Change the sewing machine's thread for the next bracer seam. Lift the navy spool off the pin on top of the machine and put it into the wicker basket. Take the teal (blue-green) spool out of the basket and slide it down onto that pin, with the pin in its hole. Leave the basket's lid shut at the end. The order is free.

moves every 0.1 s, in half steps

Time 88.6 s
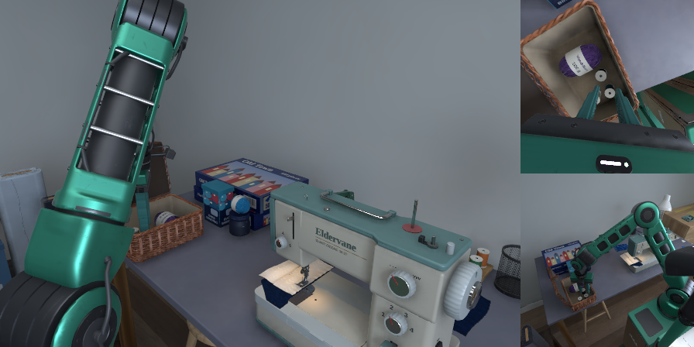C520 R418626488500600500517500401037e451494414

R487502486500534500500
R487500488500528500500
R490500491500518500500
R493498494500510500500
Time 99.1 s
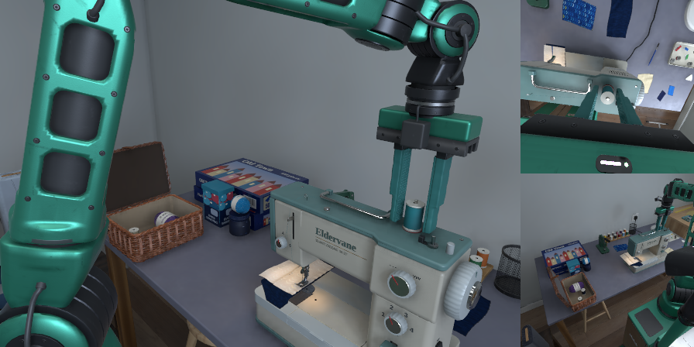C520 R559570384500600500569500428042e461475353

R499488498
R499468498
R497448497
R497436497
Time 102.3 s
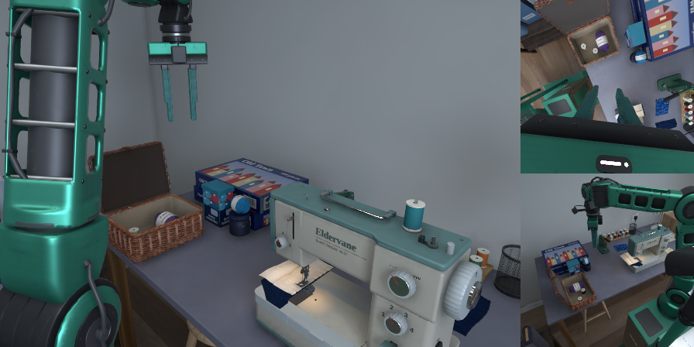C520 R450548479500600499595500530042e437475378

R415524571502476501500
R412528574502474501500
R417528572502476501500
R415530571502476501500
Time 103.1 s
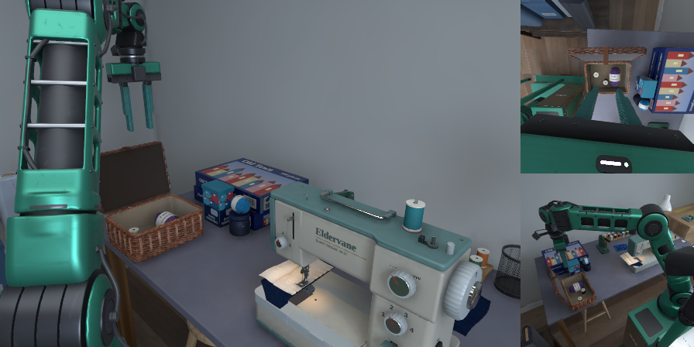C520 R414562510500600499578500562042e422489409

R431534559502476501500
R451534540502482501500
R471530523502490501500
R490514505
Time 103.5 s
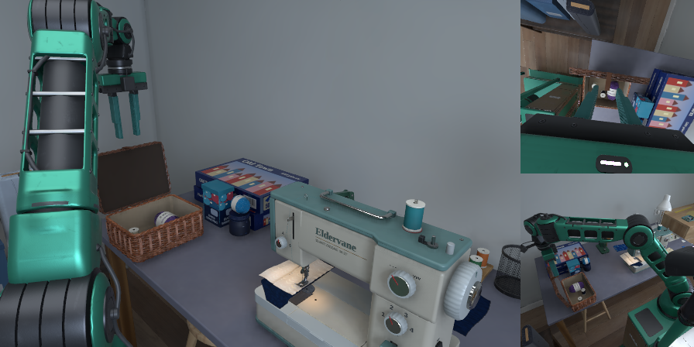C520 R403569519500600499569500572042e416496418

R496506501
hold
hold
R498508499500500500494
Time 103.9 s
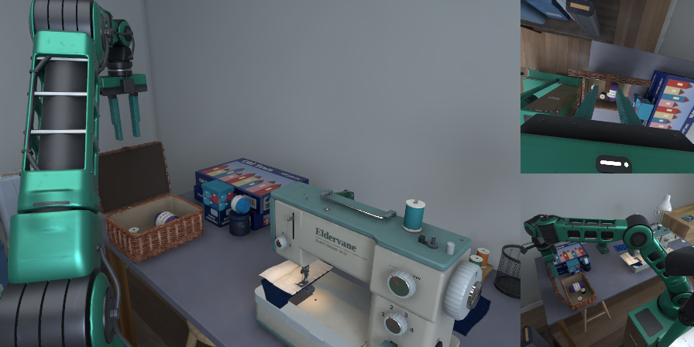C520 R403570519500600500569500572042e416496418

R498520499
R498526499
R496526499
R496526499500500500494
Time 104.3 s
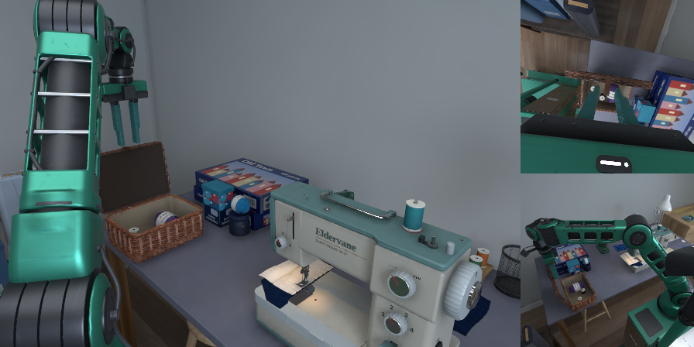C520 R403575519500600500569500572036e417497419

R499520498
R499510498502500501494
hold
R498498499
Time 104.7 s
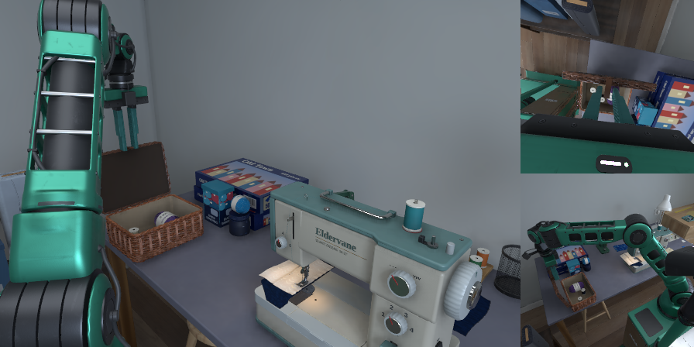C520 R403578519500600500569500572024e419497419

hold
hold
R499498498
R499498498500500500497
R499498498500500500496
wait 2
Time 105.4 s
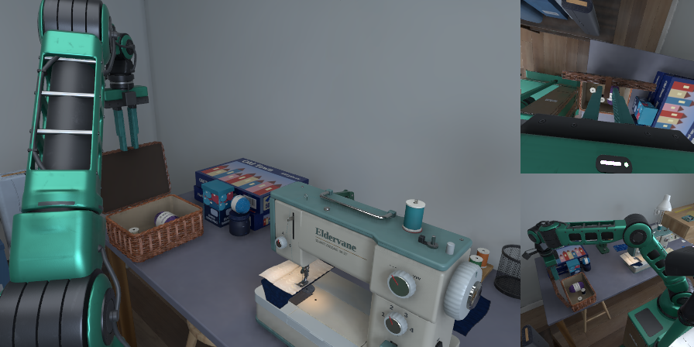C520 R403578519500600500569500572024e419497419

hold
R496498499500500500497
hold
R499498498500500500497
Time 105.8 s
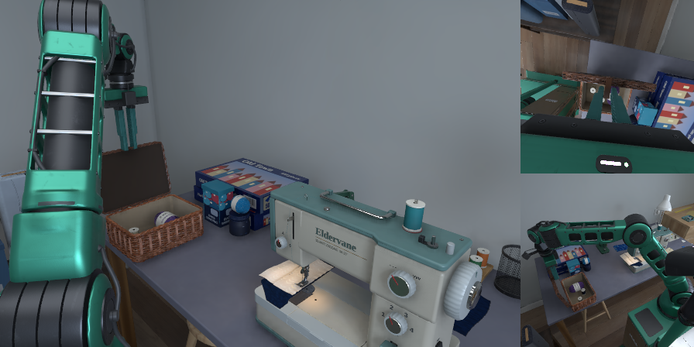C520 R403578519500600500569500572017e419497419

hold
R499498498501500498497
hold
R498500499500500500500
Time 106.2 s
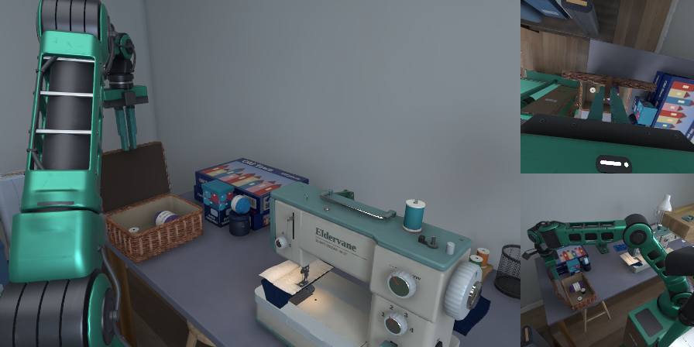C520 R403578519500600500569500572014e418497419

R504498493500500500496
R516498482501500502509
R533500466503500503500
R547502451505500506500e577474472
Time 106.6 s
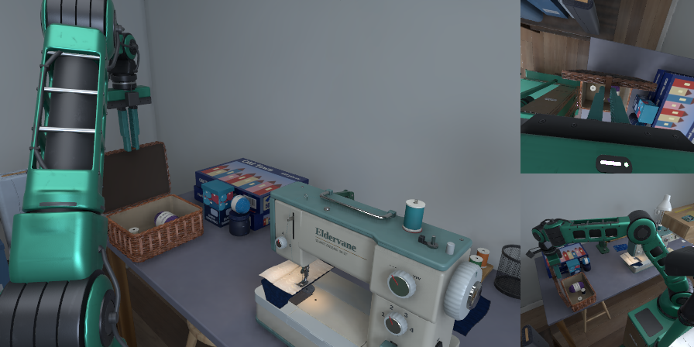C520 R407578516498600501569500572014e424493415

R556508443505500506500e585474464
R558514442505500506500
R556522441505500506500
R554530443505500506500
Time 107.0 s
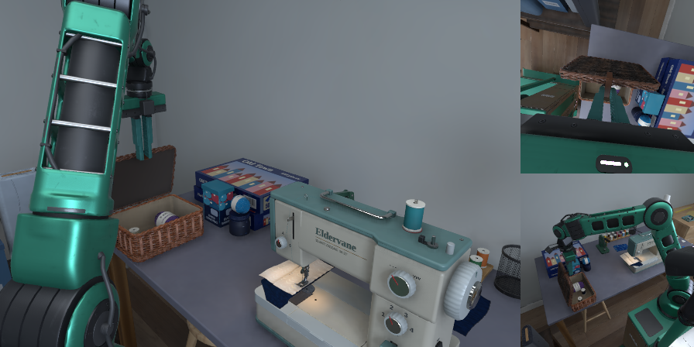C520 R419582504495600506569500572014e439485402

R551538446505500506500
R548546449507500506500
R543552452506500508500
R539558457504500507500
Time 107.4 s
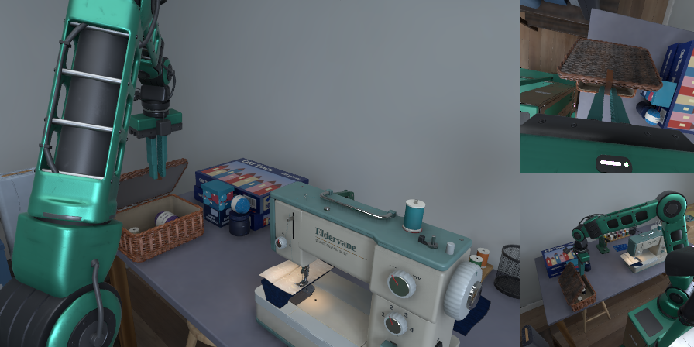C520 R430592494490599510569500572014e448481391

R534562462505500506500
R528568467507500506500
R524572474505500506500
R518572480505500506500
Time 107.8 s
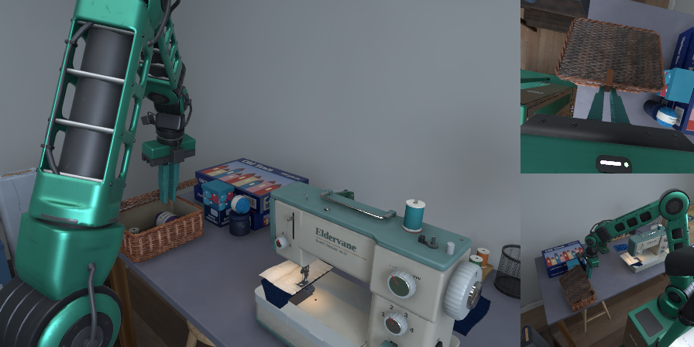C520 R437607487485598514569500572014e453481389

R513564485505500504500
R507548490503500503500
R502534492501500502500e538526534
R501528496
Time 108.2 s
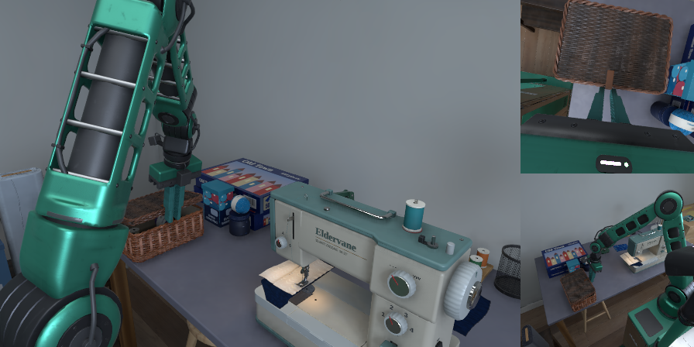C520 R439619485483597517569500572014e457483392

R499528498501500502500
R499524498
R499516498502500501500
R499506498
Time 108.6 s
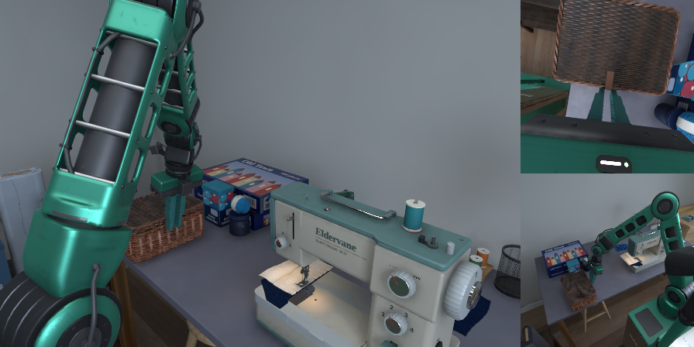C520 R439624485482597518569500572014e460485395

R499500498
hold
hold
R499498498500500500531
hold
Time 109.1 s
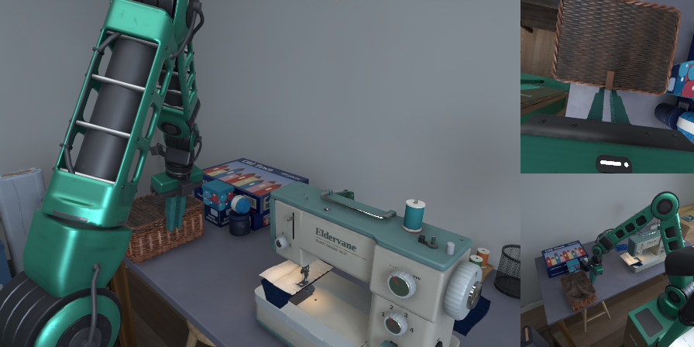C520 R439624485481597518569500572014e460485395

hold
hold
R498498499
hold
R501490496
